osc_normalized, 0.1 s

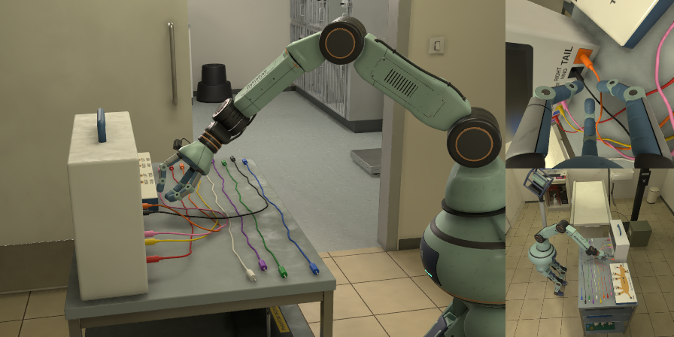R 702 -57 75, 63 39 -67, -69 -12 -71, 26, tips 0 -19 147, 17 11 146, -19 11 147. Base. Camera 446 1472 621, 3 -95 -30, -100 -2 -1

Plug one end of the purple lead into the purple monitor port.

[-0.090, 0.072, 0.013, -0.013, -0.013, 0.105, 0.67, 0.000, 0.000, 0.000, 0.000, 0.000, 0.000, 0.000, 0.000, 0.000, 0.000, 0.000, 0.000]
